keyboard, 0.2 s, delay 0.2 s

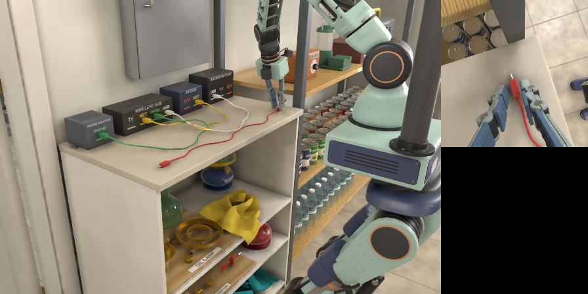R 211 434 1448, 22 94 26, 77 0 -64, 22. Base. Camera 1315, 0 39 92, 100 0 0

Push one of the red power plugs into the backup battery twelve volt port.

> x22
